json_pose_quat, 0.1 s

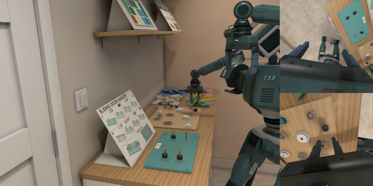R 66 -579 84, 1 1 -100, -75 67 -1, 36. L 389 148 434, 0 0 -100, 0 -100 0, 110. Base. Camera 1085 823 570, -38 -90 -23, -92 40 -5
{"right": {"position": [0.066, -0.579, 0.084], "rotation": [0.007, -0.408, 0.913, 0.000], "gripper": 0.036}, "left": {"position": [0.389, 0.148, 0.434], "rotation": [0.001, 1.000, 0.000, 0.000], "gripper": 0.110}, "base": [0.000, 0.000, 0.000]}

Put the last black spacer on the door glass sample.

{"right": {"position": [0.049, -0.596, 0.083], "rotation": [0.005, -0.409, 0.913, -0.001]}}
